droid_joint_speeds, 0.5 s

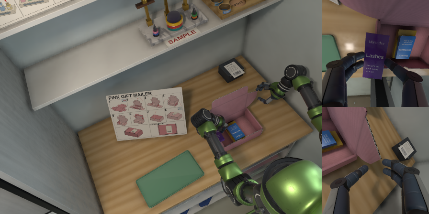R joints 11 16 86 33 -108 9, 638 -210 168, 60 31 -74, 77 -45 44, 32, tips 0 -25 145, 12 24 147, -12 24 146. L joints -3 16 84 44 -97 97, 560 107 133, 0 -7 -100, -6 -100 7, 43, tips 0 28 145, 12 -32 146, -12 -32 146. Torso joints 717. Base. Camera 14 487 1411, 55 -13 -83, -42 -90 -14

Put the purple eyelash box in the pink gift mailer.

[0.00, 0.00, 0.00, 0.00, 0.00, 0.00, 0.75, 0.000, 0.000, 0.000, 0.000, 0.000, 0.000, 0.000, 0.000, 0.000, -0.46, -0.03, -0.06, -0.25, 0.55, 0.19, 0.78, 0.000, 0.000, 0.000, 0.000, 0.000, 0.000, 0.000, 0.000, 0.000, 0.000, 0.000, 0.000, 0.000]
